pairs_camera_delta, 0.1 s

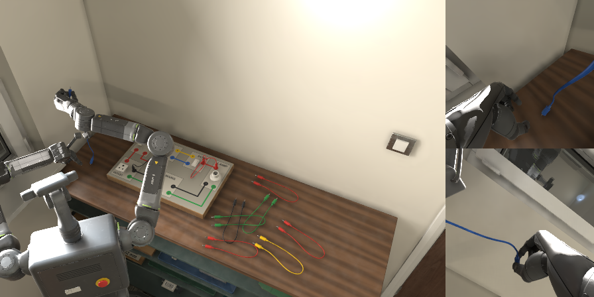R -633 -227 1709, -5 -68 74, -100 3 -4, 0, tips 15 36 124, 16 57 125, 7 45 63, -10 43 56, -22 41 51. L -674 55 1915, 31 49 81, 72 44 -54, 22, tips 15 -21 124, 15 -73 125, 6 -43 74, -10 -40 66, -22 -39 60. Base. Camera 2364, 2 -68 -74

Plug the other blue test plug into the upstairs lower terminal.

R: position x=+0 y=+0 z=+0 rotation rx=+0.0 ry=-0.1 rz=+0.0 grip=-1 thumb thumb_x=+4 thumb_y=+26 thumb_z=-11 index index_x=+5 index_y=-24 index_z=-12 middle middle_x=+0 middle_y=+0 middle_z=+0 ring ring_x=+0 ring_y=+0 ring_z=+0 little little_x=+0 little_y=+0 little_z=+0 | L: position x=+15 y=-2 z=+18 rotation rx=-9.0 ry=-1.9 rz=+4.7 grip=-1 thumb thumb_x=+0 thumb_y=+0 thumb_z=+0 index index_x=+0 index_y=+0 index_z=+0 middle middle_x=+0 middle_y=+0 middle_z=+0 ring ring_x=+0 ring_y=+0 ring_z=+0 little little_x=+0 little_y=+0 little_z=+0 | base forward=+0 left=+0 turn_left=+0.0
